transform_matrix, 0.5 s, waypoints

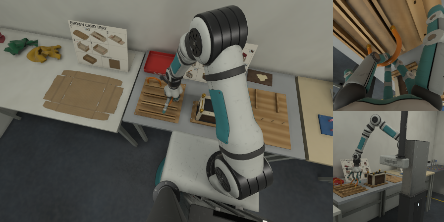R 447 271 86, 0 0 -100, 4 -100 0, 1, tips 0 -8 146, 106 -34 135, 7 6 147, -6 6 147, -107 -35 134. Base. Camera -1 203 937, 38 9 -92, 24 -97 0
matrix: 0.999 0.042 0.000 0.447 0.042 -0.999 -0.001 0.271 0.000 0.001 -1.000 0.086; gripper: 0.001; thumb: 0.000 -0.008 0.146; index: 0.106 -0.034 0.135; middle: 0.007 0.006 0.147; ring: -0.006 0.006 0.147; little: -0.107 -0.035 0.134
base: 0.000 0.000 0.000

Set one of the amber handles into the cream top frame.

matrix: 0.999 0.042 0.000 0.445 0.042 -0.999 0.000 0.296 0.000 0.000 -1.000 0.104; gripper: 0.000; thumb: 0.000 -0.007 0.145; index: 0.110 -0.036 0.132; middle: 0.004 0.005 0.146; ring: -0.003 0.004 0.146; little: -0.109 -0.035 0.133
